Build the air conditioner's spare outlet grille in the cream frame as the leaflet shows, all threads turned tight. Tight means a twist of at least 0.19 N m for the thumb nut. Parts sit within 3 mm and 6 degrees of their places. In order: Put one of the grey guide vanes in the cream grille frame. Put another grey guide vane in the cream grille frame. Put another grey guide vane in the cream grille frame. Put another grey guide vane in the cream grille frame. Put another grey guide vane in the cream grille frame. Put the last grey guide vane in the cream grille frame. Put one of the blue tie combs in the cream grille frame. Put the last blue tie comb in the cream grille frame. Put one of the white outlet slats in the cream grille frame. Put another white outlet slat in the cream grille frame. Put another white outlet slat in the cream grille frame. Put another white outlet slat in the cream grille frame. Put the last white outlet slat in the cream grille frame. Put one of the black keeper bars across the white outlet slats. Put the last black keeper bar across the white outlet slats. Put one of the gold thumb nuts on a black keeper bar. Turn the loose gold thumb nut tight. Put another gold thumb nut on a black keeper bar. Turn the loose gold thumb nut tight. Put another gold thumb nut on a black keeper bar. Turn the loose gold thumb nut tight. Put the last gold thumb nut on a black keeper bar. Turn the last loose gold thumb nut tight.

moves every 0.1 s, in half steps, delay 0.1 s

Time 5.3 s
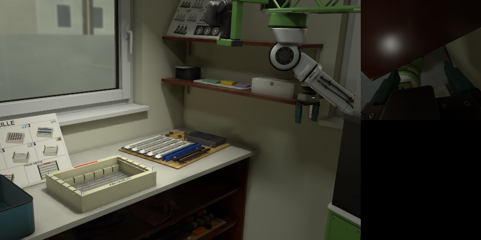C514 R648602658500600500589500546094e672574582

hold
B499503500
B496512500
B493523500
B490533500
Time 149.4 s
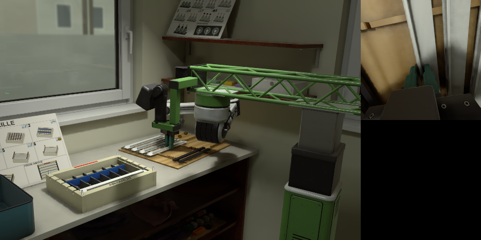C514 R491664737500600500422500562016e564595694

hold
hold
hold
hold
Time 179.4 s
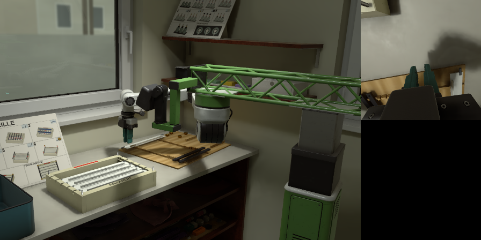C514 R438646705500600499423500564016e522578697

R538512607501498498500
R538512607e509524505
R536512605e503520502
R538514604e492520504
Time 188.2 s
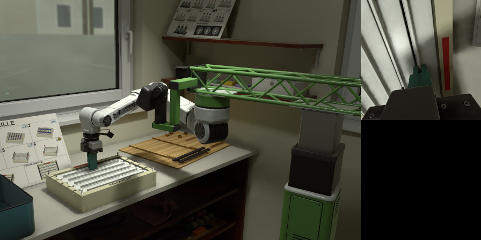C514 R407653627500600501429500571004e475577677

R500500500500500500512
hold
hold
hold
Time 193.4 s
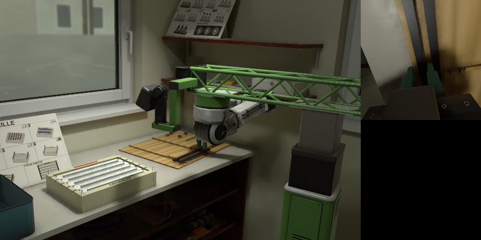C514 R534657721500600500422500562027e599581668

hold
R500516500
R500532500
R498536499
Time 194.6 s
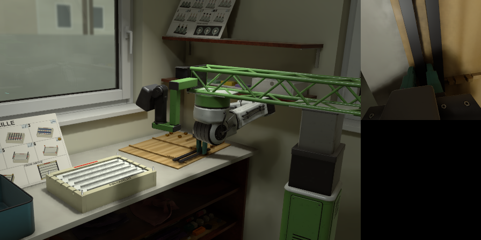C514 R534665721500600500422500562020e600586669

hold
hold
hold
hold
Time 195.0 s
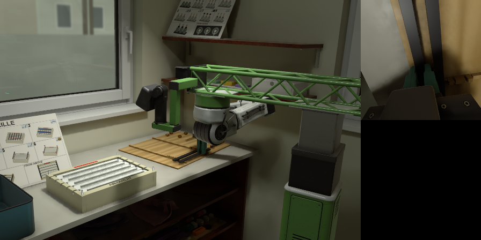C514 R534665721500600500422500562017e600586669

R500480500
R495462496500496500500e498472496
R475448483500488500500e494462498
R454446468500478500500e486464504
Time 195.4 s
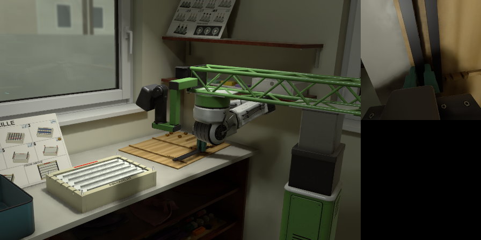C514 R534661721500600500421500562017e600583669

R438454456500470500500e480472512
R429466448500466500500e475478519
R424474445500464500500e467482525
R422480443499462502500e465488528
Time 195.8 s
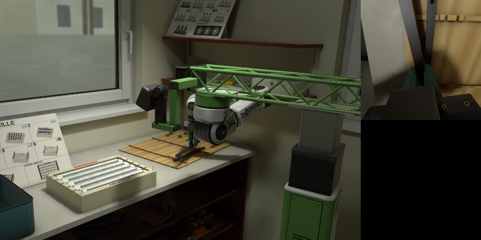C514 R520651711501600501409500542017e596577671

R419482444499462502500e458490533
R418484443499464502500e450490537
R418484443500464500500
R419486444500464500500
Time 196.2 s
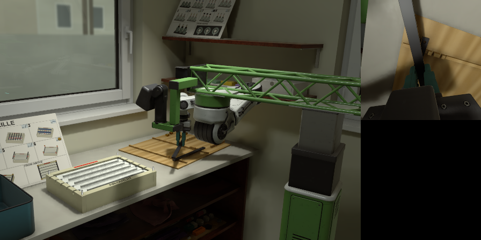C514 R503647699500600500401500516017e587574678

R419486444500464500500
R418486443499462502500e425492537
R416488441497462500500e420488536
R415488443500464500500
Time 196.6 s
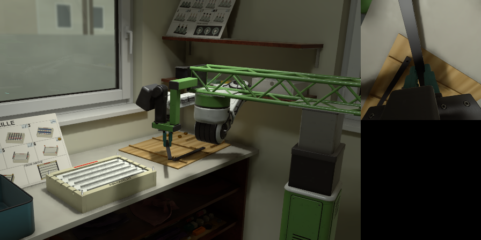C514 R486645687500600501401500488017e573573686

R417488444500464500500
R418488443499464502500e408496526
R416490441499464502500e404494521
R415490440500464500500
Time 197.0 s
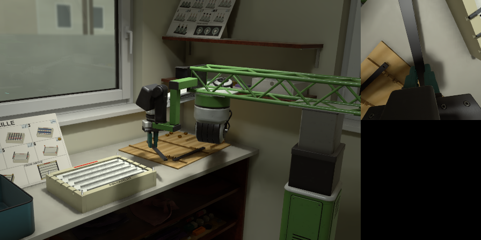C514 R468642675500600500407500463017e554571693

R416492439500464500500
R416494439500464500500
R421502442499466502500e400506500
R429510448499470502500e410506495
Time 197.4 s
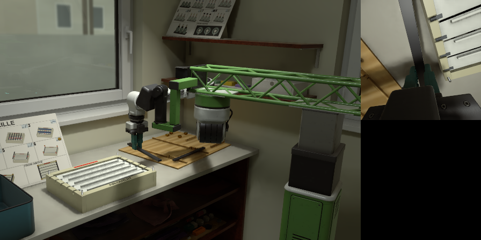C514 R450641662500600501420501439017e531572696

R452518464500480500500
R473522479500488500500
R489514491
R497504498
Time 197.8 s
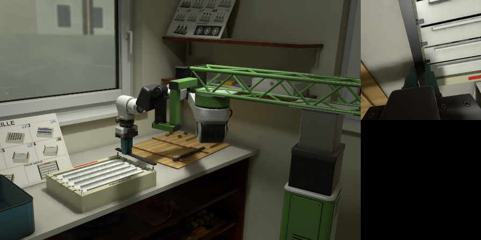C514 R441645655500600500429500429017e516574695

hold
hold
R500500500
R500502500
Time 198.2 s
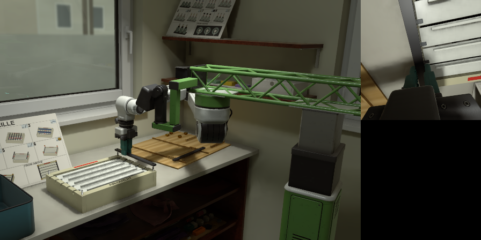C514 R441645655500600500429500429017e516575695

R500506500
R500508500
R501510498
R501510498
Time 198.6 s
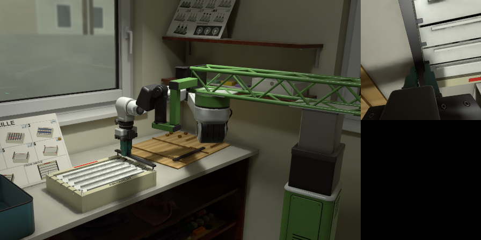C514 R441647655500600500429500429017e516575695

R500510500
R500510500
R500508500
R500508500
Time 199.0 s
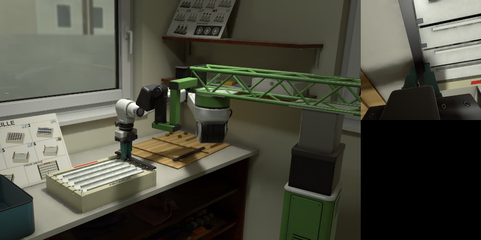C514 R441649655500600500429500429017e515577695

R500510500
R500510500
R500508500
hold
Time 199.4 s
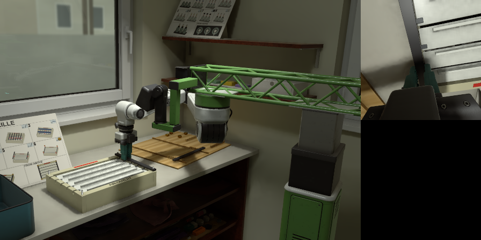C514 R441651655500600500429500429017e515578696

hold
R501500498499500502510
hold
hold
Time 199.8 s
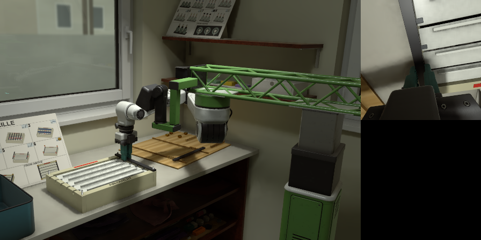C514 R441651655500600500429500429017e515579696

R500500500
hold
hold
hold
